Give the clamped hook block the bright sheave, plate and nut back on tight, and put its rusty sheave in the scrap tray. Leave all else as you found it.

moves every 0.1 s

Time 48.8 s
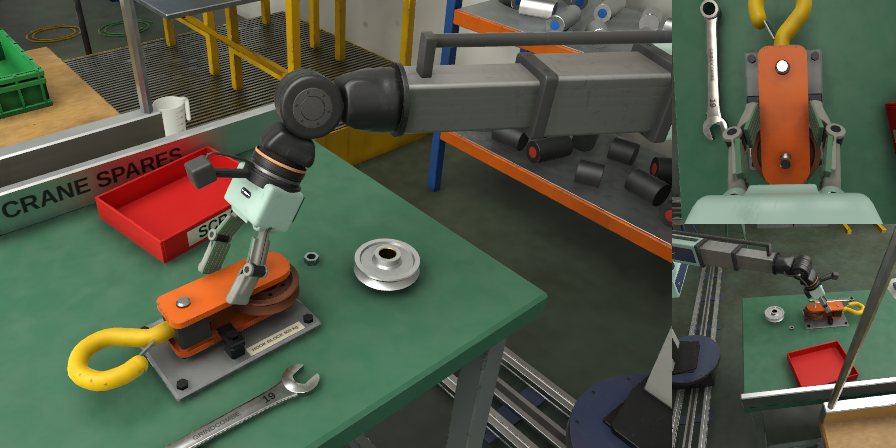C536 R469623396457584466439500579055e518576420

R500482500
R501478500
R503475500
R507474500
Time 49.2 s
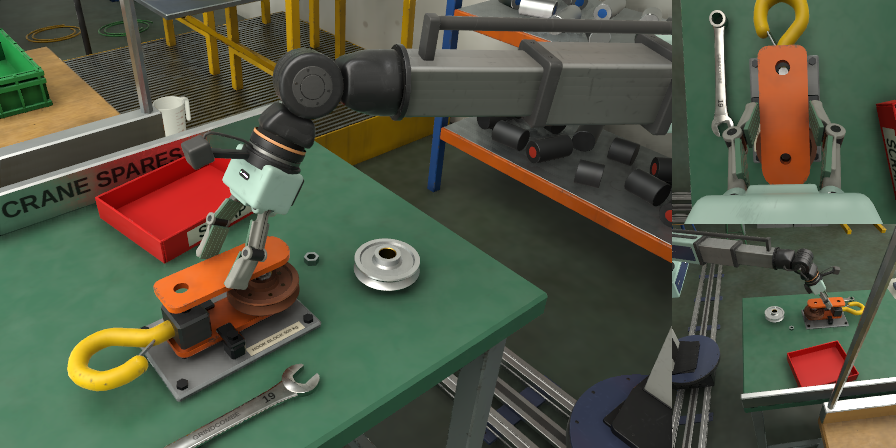C536 R469616396457584466439500579055e518571420

R522476498
R539483495
R555490492
R563495491
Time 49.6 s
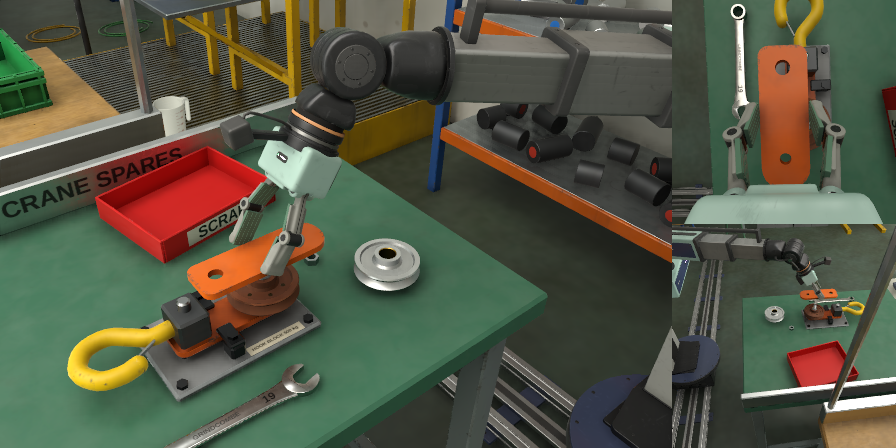C536 R483610394457584467439500579055e529565419

R566500491
R566506491
R563515492
R558525492
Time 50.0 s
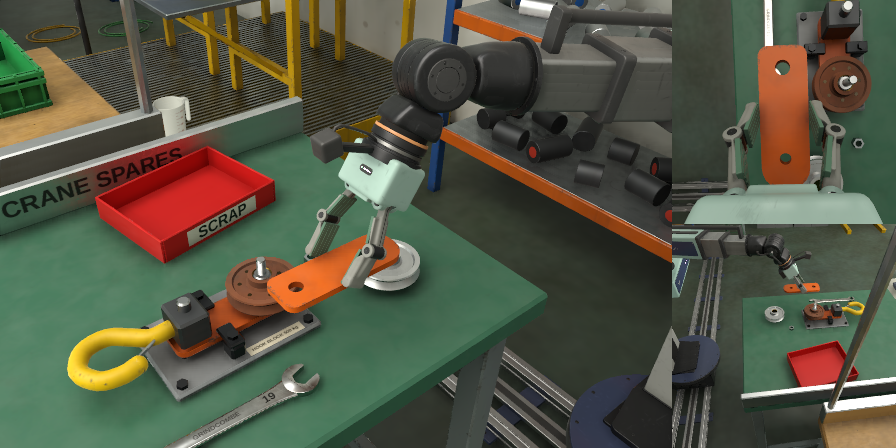C536 R505613391456583466439500579055e551568417

R549538494
R539546495
R526550497
R516546498
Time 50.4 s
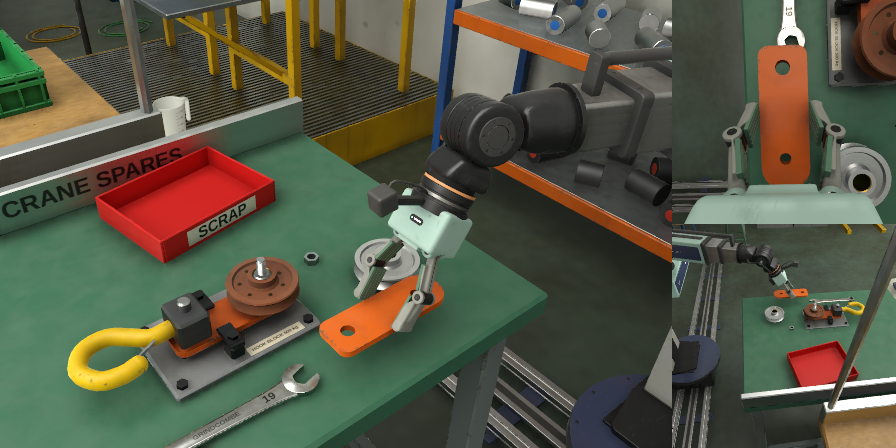C536 R517629389456583466439500579055e565580416

R508537499
R504527500
R501518500
R500513500500500500516
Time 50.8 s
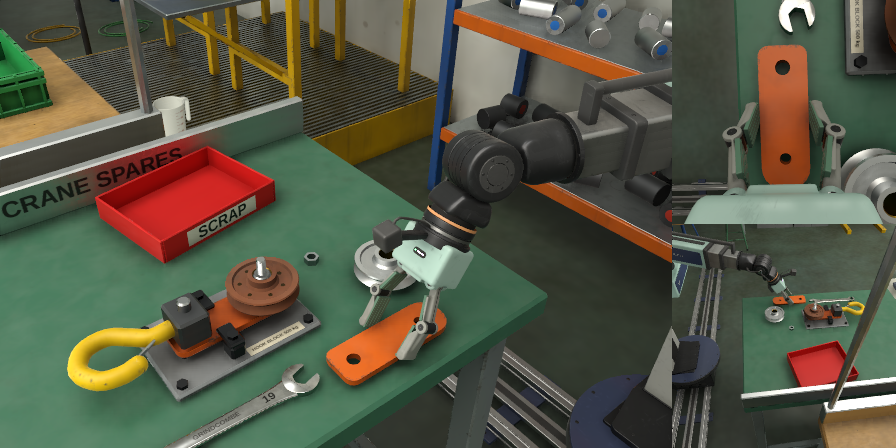C536 R518639389457584466439500579055e567589416

R500507500
hold
hold
hold
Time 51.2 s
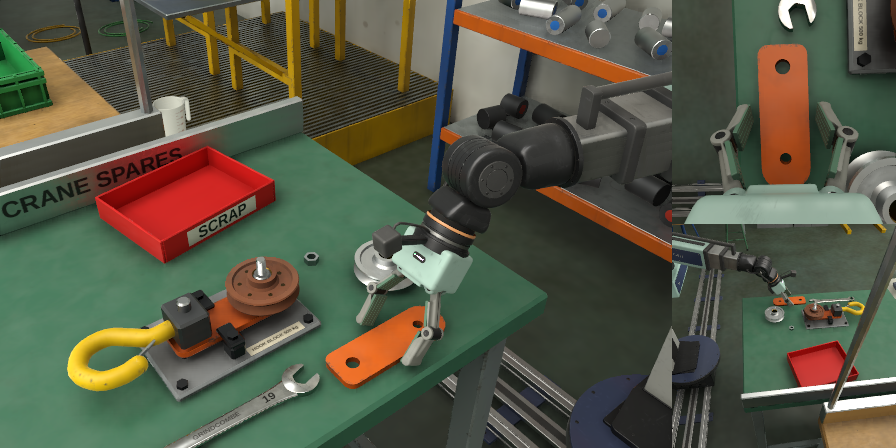C536 R518640389456583466439500579071e567591416

hold
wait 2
R500492500
R500482500
R498468501
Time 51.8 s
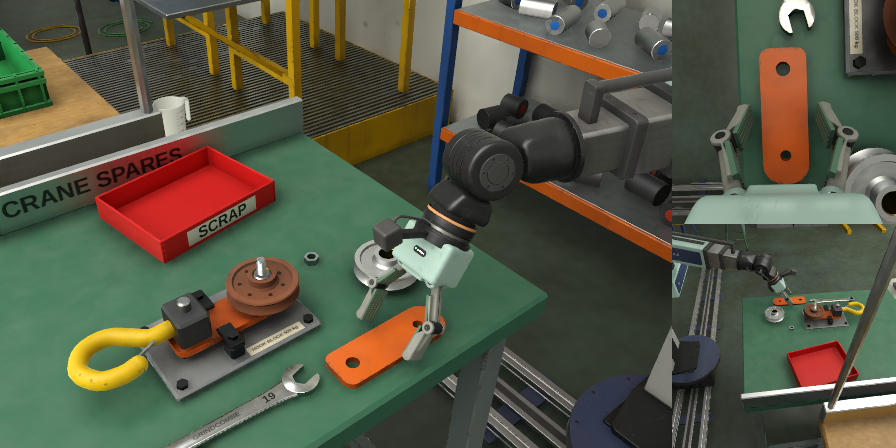C536 R518637389457584466439500579071e567589416

R495457502
R487448505
R478445508500500500482
R465451513
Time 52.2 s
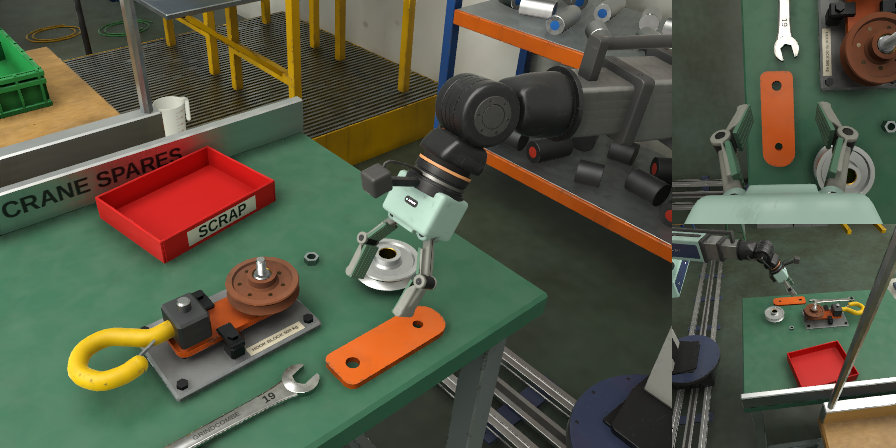C536 R513620391457584466439500579071e563576417

R454461517500500501500
R445474520
R440485522
R438494522499501501500
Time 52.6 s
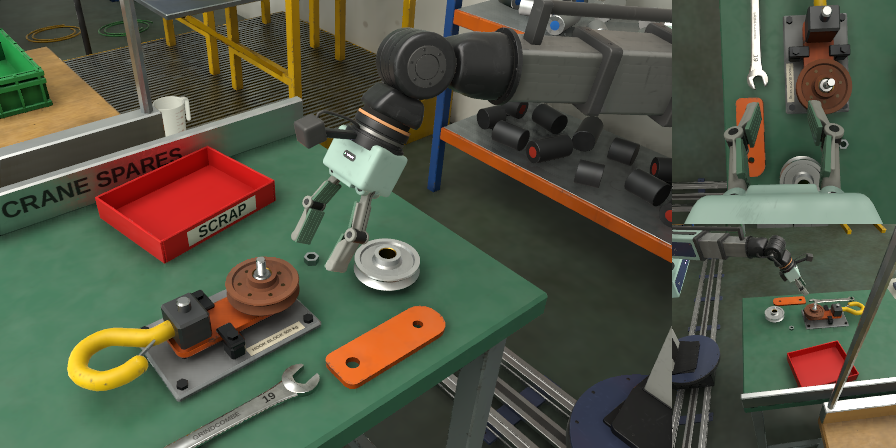C536 R495611398456583466439500579053e547567421

R440500522
R453511517
R469522512
R485528506
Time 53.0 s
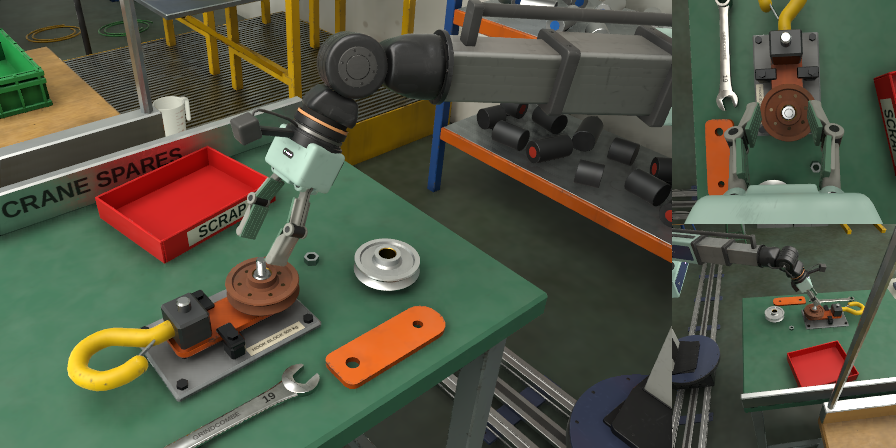C536 R480615403456583466439500580053e530569426

R494529503
R498526501
R500523500
R500515500
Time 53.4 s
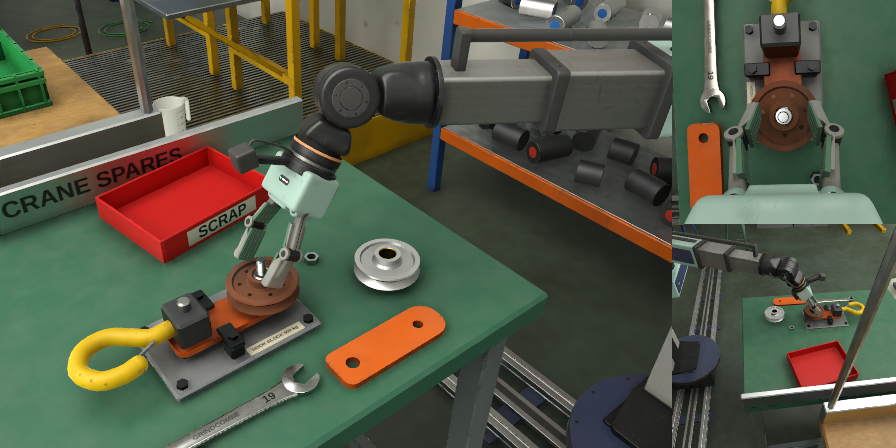C536 R479624403455583466440500580053e529577427

hold
hold
R500501500500500500460
R500501500500500500460
R500500500500500500460
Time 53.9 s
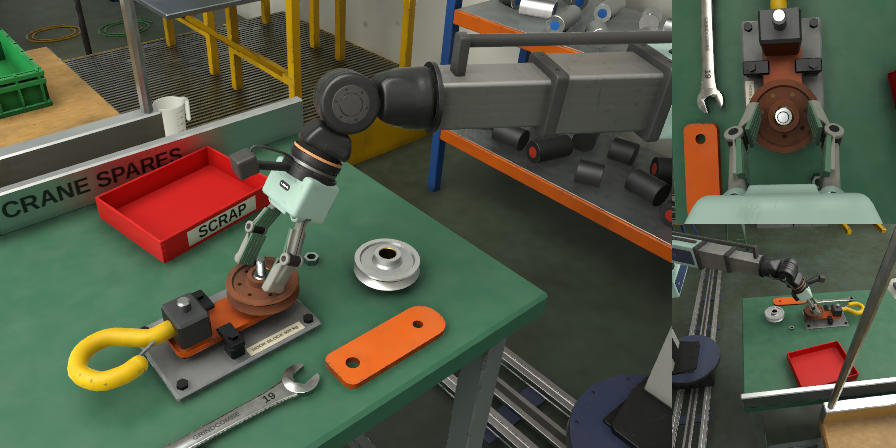C536 R479625403455583466440500580053e529579427

hold
R500500500500500500461
hold
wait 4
R500492500
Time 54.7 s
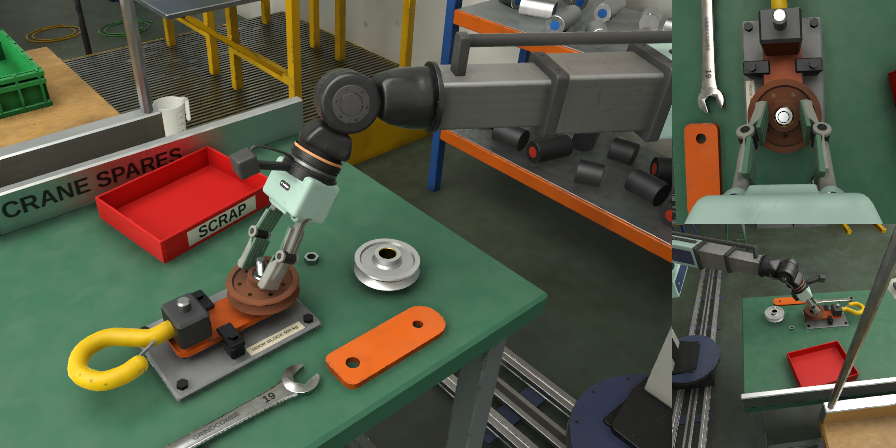C536 R479625403455583466440500580035e529578427

R500484500
R500475500
R501470500
R501467501
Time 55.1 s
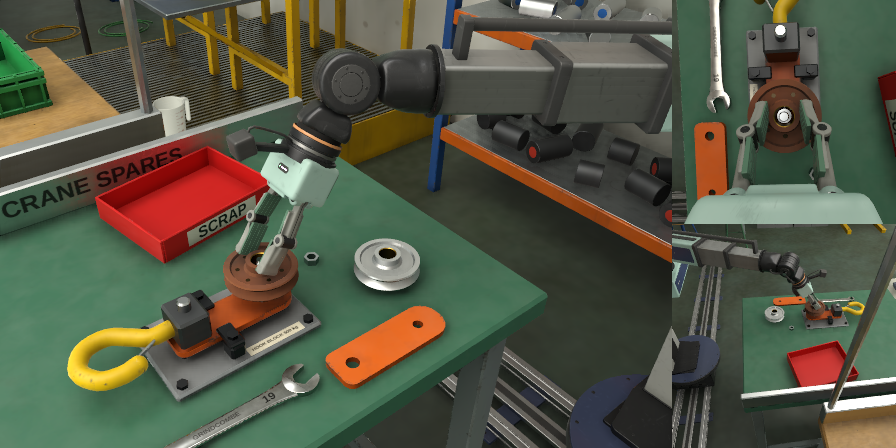C536 R479618403455583466440500580035e529573426

R501468501
R501467501
R499469503
R493471513500502500500
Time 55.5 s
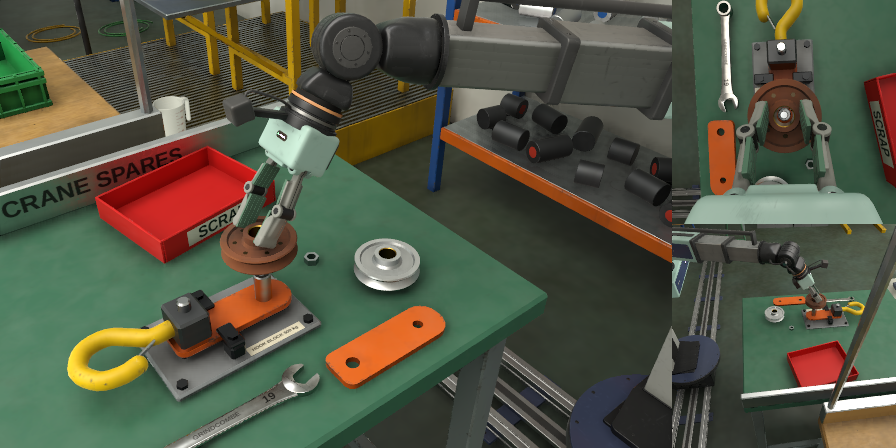C536 R479608404455583466440500580035e529565427

R485474526500503500500
R477482540500505500500
R470489550500507500500
R467496556500508500500
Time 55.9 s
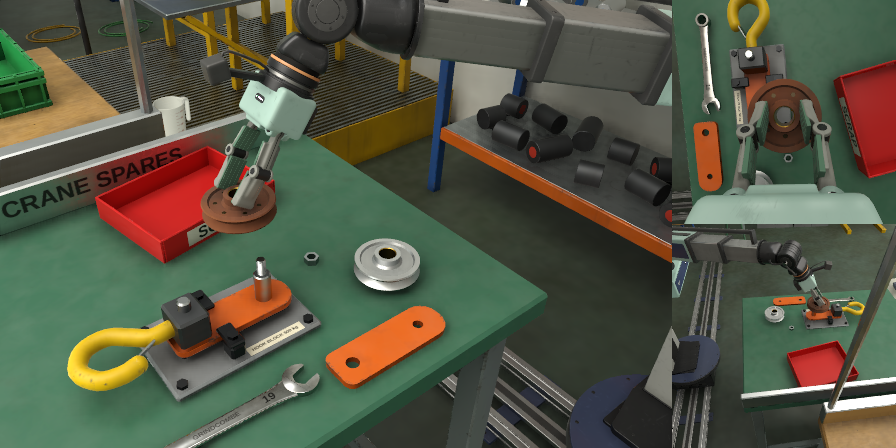C536 R470602417454583469445500583035e523559435

R466498558500508500500
R466498559500508501500
R466497559500508501500
R466497559500509501500
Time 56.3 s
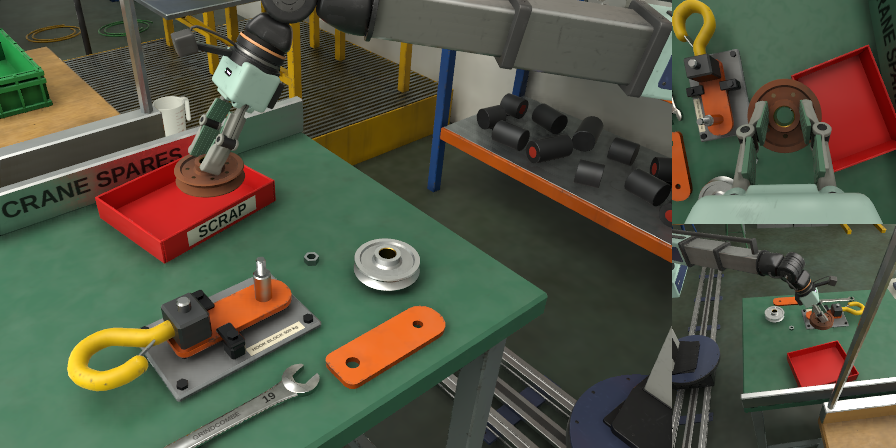C536 R458603437451583473453500588035e512559450

R466498559500509500500
R467504557500508500500
R469512554500507501500
R475526544500506501500
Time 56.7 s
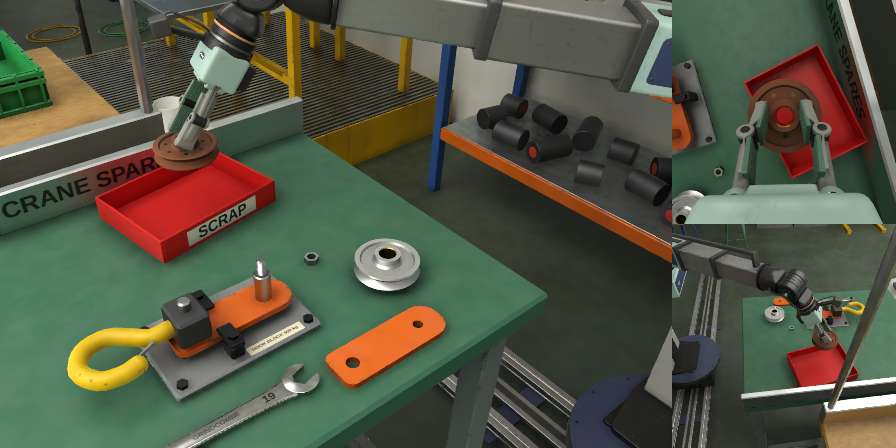C536 R446606456448583478461500592035e502560464

R483535532500505501500
R491536518
R496529508
R500517503
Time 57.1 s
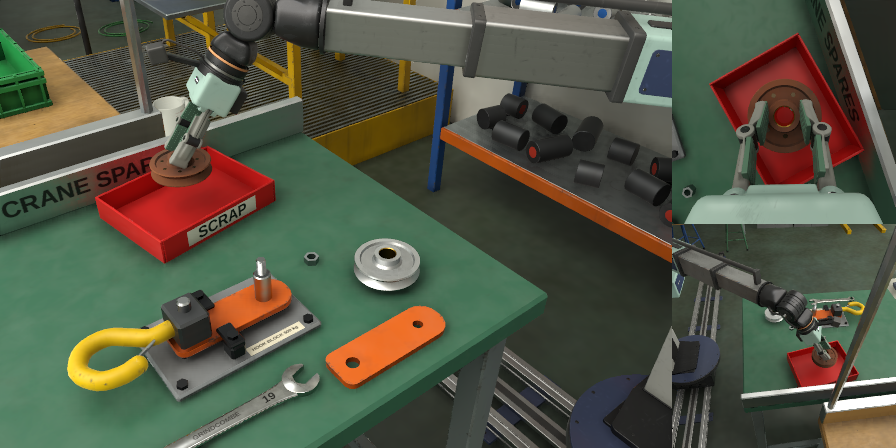C536 R442618462447582480464500593035e498571471

hold
hold
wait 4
R501496500
hold
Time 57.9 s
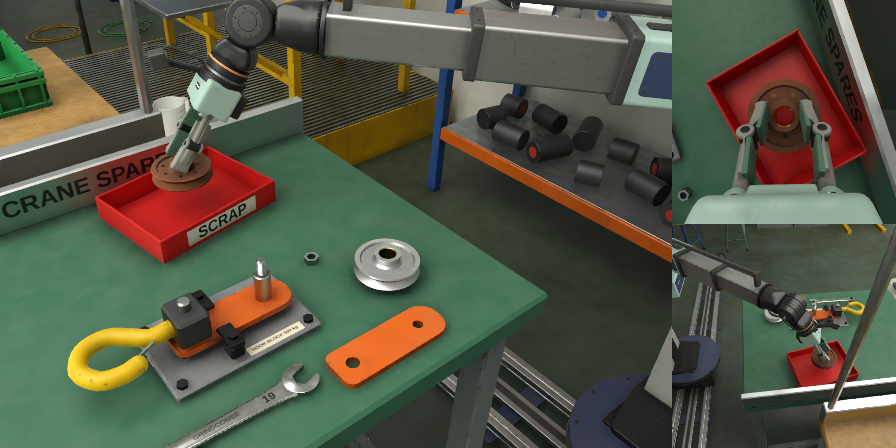C536 R443619462447583480464500593035e498573471

hold
hold
hold
R501505500
R501513500
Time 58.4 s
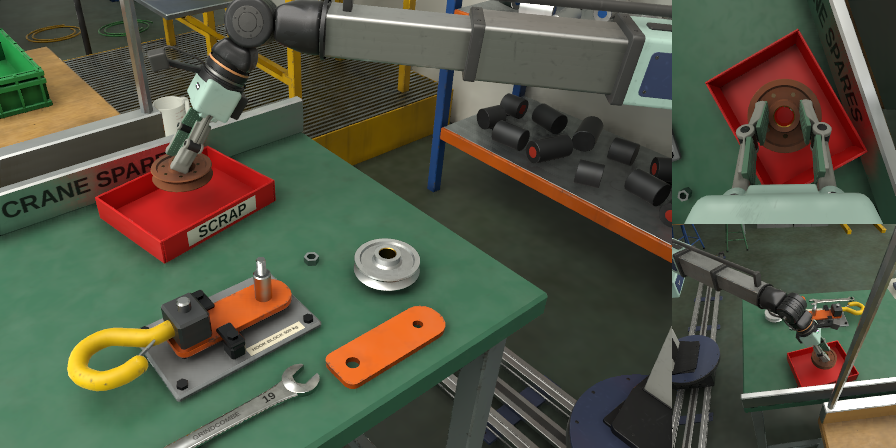C536 R443620462447583480464500593035e498573471

R501521500
R501524500
R502521500
R501517500
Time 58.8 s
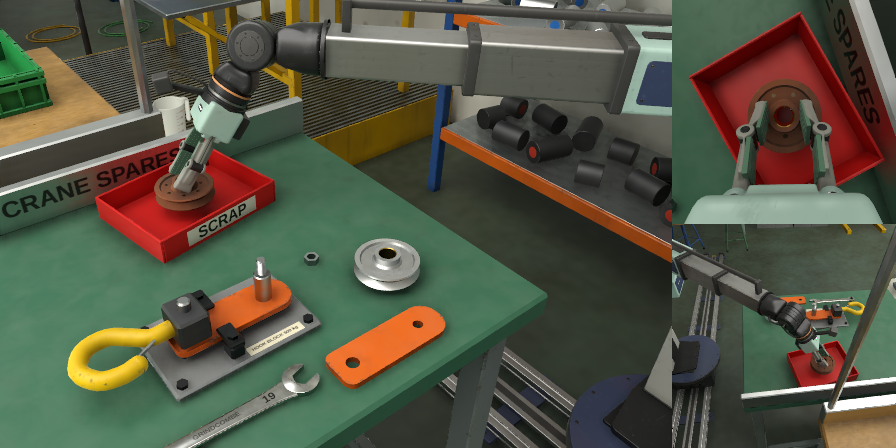C536 R443628462447582480464500593035e498581471

R501511500
R501509500500500500518
R501506500
hold
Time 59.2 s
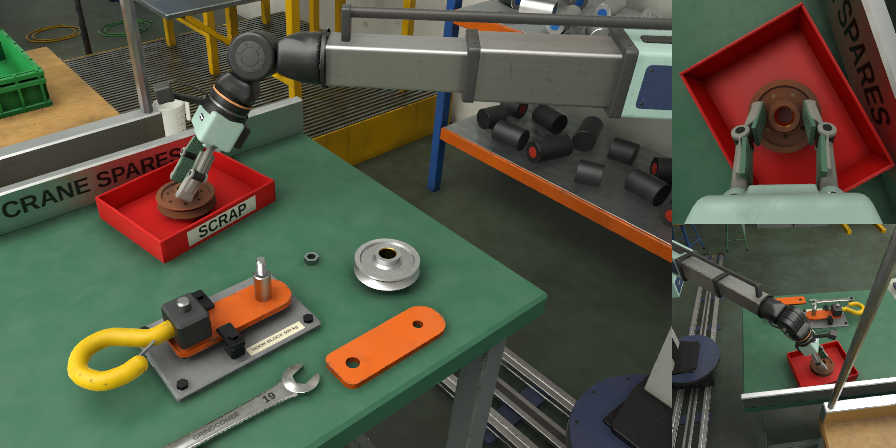C536 R443631462447582480464500593052e498584471

hold
hold
hold
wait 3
R499501500
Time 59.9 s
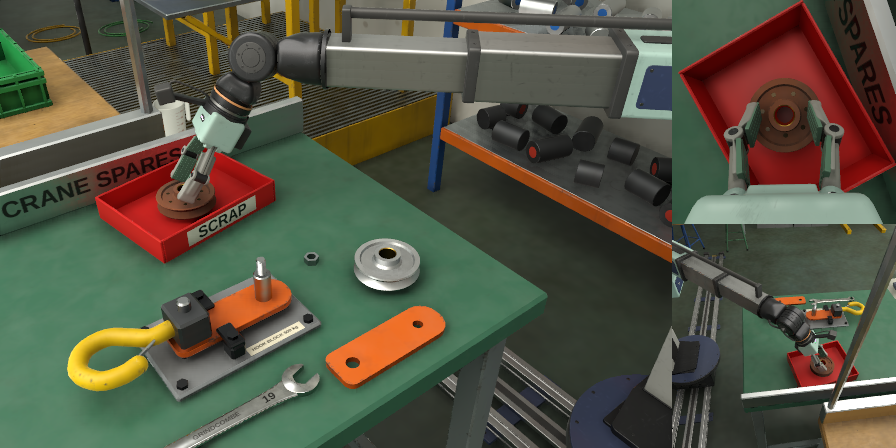C536 R443632462447582480464500593053e498584471

hold
hold
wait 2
R500492500
R501483500
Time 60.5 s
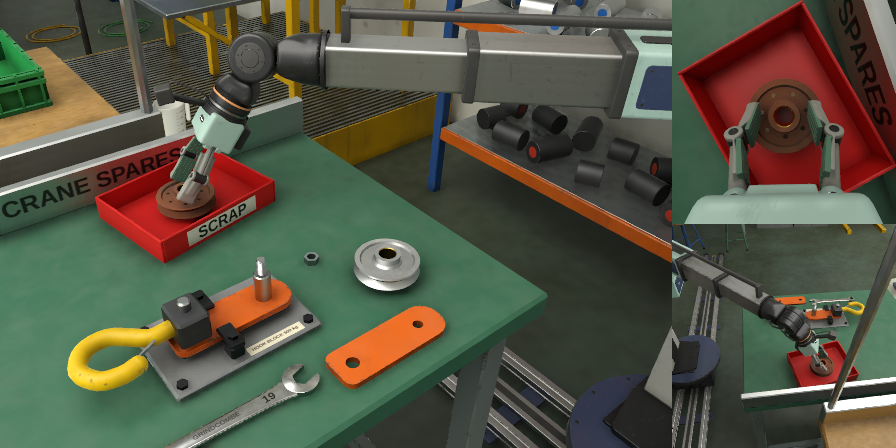C536 R443631462447582480464500593053e497584471

R502472499
R506467497500499500503
R518466491501497499500
R533470483501495499500
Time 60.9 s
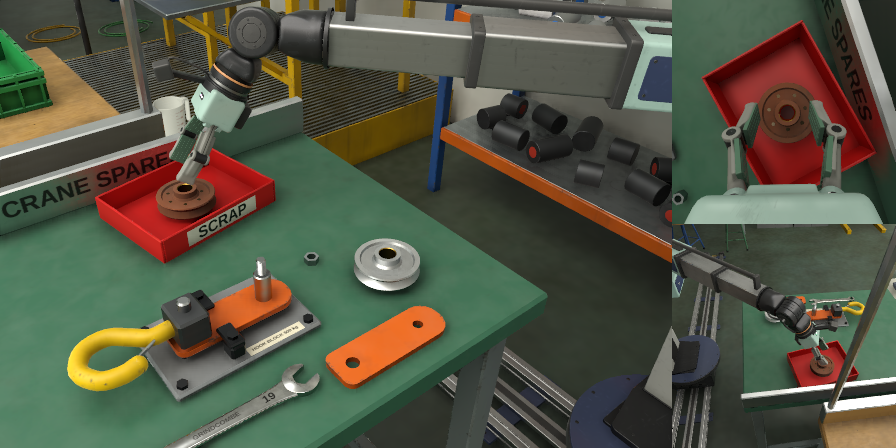C536 R445621461448583479463500593056e499575470

R546480476501493499500
R553490472501492499500
R556497471501491499500
R557499470501491499500
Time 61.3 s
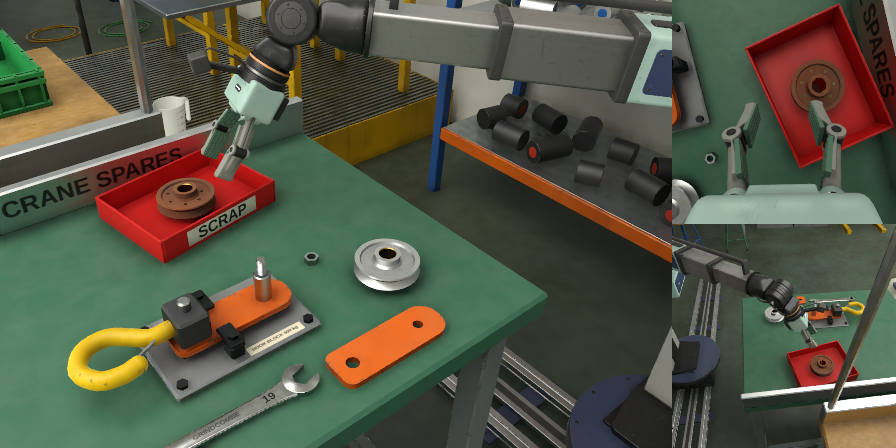C536 R461616453450584476455499589056e514570464

R558500470500491498500
R558500470500491498500
R558501470500491498500
R558501470500491499500
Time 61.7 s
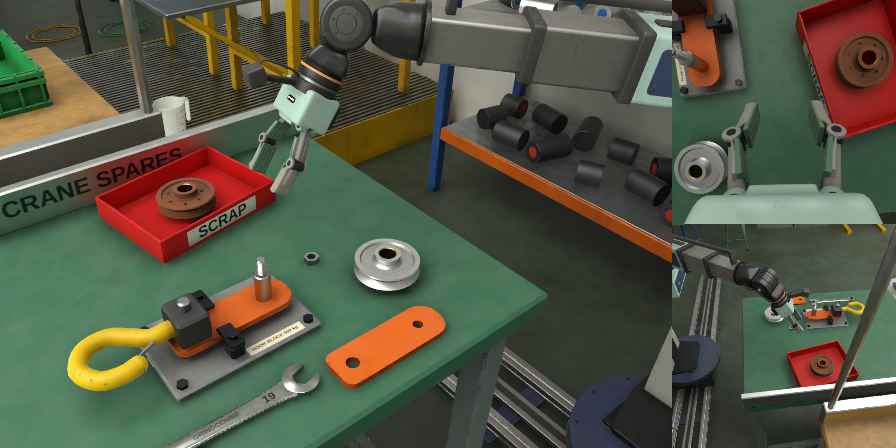C536 R481616442455584472446499584056e532570457

R558501470500491499500
R558500470500491499500
R557500470500491499500
R556500471500491500500
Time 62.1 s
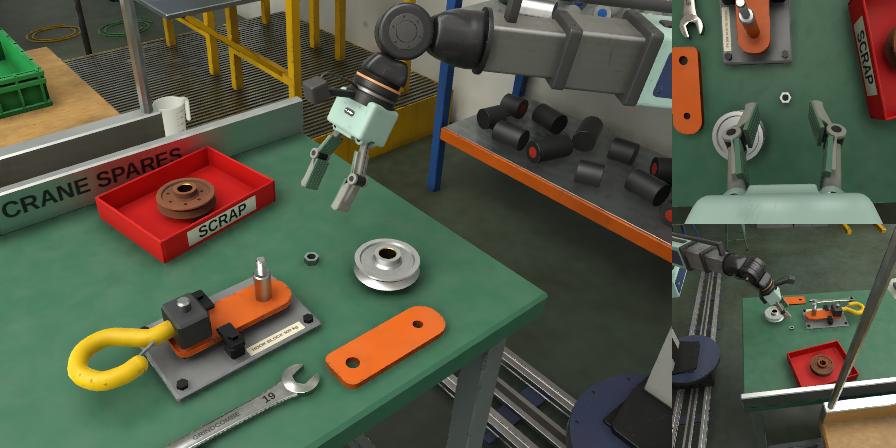C536 R501616432458585467438500578056e550570451

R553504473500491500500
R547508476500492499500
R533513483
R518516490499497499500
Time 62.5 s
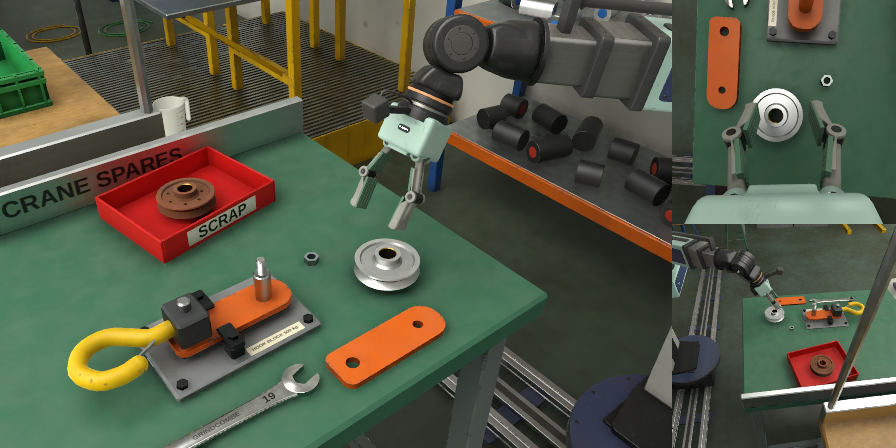C536 R518618424462585464431500572056e564572446

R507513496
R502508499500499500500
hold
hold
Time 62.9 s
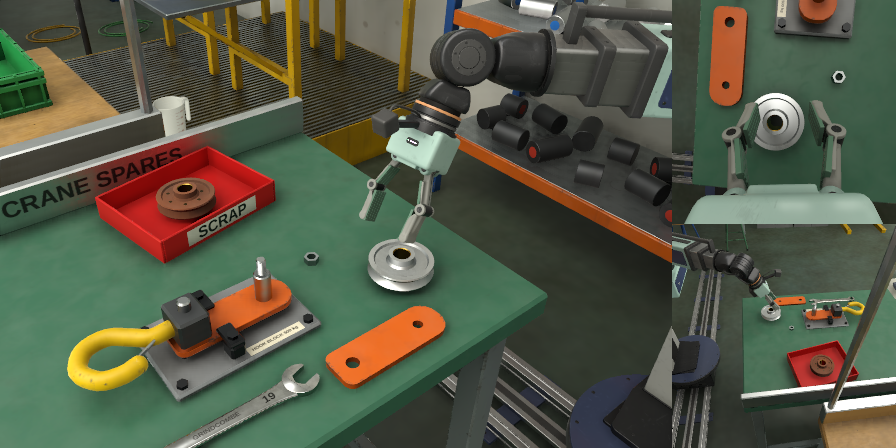C536 R519622423462585463430500571056e566575445

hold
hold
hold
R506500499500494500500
